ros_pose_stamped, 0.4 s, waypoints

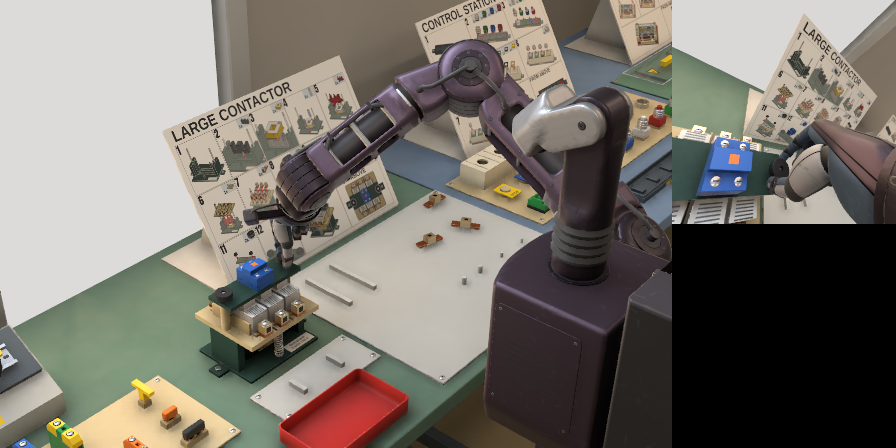R 539 -9 133, 0 0 -100, 85 -52 0, 12, tips 12 22 105, 12 57 106, 5 36 62, -8 34 56, -18 33 50. Base. Camera -395 896 979, 58 -63 -52, -74 -67 -1
pose: {position: {x: 0.5393, y: -0.0088, z: 0.1325}, orientation: {x: -0.873, y: -0.488, z: 0.000, w: 0.000}}
gripper: {position: 0.0121}
thumb: {thumb_x: 0.0124, thumb_y: 0.0219, thumb_z: 0.1046}
index: {index_x: 0.0124, index_y: 0.0571, index_z: 0.1059}
middle: {middle_x: 0.0048, middle_y: 0.0360, middle_z: 0.0623}
ring: {ring_x: -0.0079, ring_y: 0.0340, ring_z: 0.0557}
little: {little_x: -0.0177, little_y: 0.0326, little_z: 0.0500}
base: {forward: 0.0000, left: 0.0000, turn_left: 0.000}

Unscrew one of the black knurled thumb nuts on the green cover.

pose: {position: {x: 0.5388, y: -0.0106, z: 0.1322}, orientation: {x: -0.558, y: -0.830, z: 0.001, w: 0.002}}
gripper: {position: 0.0000}
thumb: {thumb_x: 0.0134, thumb_y: 0.0369, thumb_z: 0.0995}
index: {index_x: 0.0150, index_y: 0.0412, index_z: 0.1002}
middle: {middle_x: 0.0051, middle_y: 0.0361, middle_z: 0.0576}
ring: {ring_x: -0.0079, ring_y: 0.0340, ring_z: 0.0524}
little: {little_x: -0.0168, little_y: 0.0327, little_z: 0.0465}
base: {forward: 0.0001, left: 0.0002, turn_left: 0.000}
